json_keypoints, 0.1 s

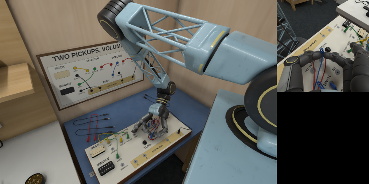R 389 -120 76, -12 76 -64, 96 26 13, 3, tips 0 -16 159, 30 94 176, 0 10 161, -30 94 177. Base. Camera 182 341 724, 44 -68 -59, -84 -55 2
{"arm": {"points": [403.2, -211.0, 152.9, 378.3, -122.5, 75.0, 399.8, -116.7, 77.9], "thumb": [0.0, -15.7, 159.3], "index": [30.3, 93.8, 176.5], "middle": [0.0, 10.1, 161.3], "ring": [-30.3, 93.7, 176.5]}, "base": [0.0, 0.0, 0.000]}

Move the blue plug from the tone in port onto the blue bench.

{"arm": {"points": [407.5, -220.6, 153.8, 383.7, -131.6, 76.2, 402.8, -126.5, 78.8], "thumb": [0.0, -5.0, 152.5], "index": [30.3, 93.4, 176.9], "middle": [0.0, -6.0, 151.7], "ring": [-30.3, 93.2, 176.7]}}
